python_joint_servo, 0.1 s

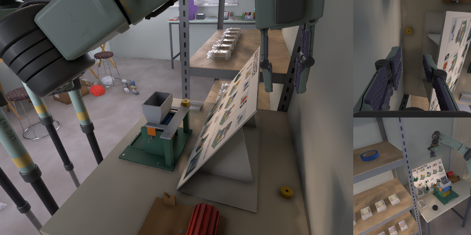R joints 44 109 -68 74 -83 107 -56, 813 -41 292, 19 0 -98, -98 -1 -19, 35. Torso joints 619. Base. Camera 753 -410 435, -30 78 -54, 94 33 -5
arm.servo_j([0.765, 1.907, -1.180, 1.293, -1.442, 1.865, -0.970])
arm.gripper.move(0.035)
torso.move(0.619)
base.move(0.000, 0.000, 0.000)

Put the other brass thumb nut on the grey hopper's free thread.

arm.servo_j([0.717, 1.862, -1.245, 1.238, -1.478, 1.832, -0.994])
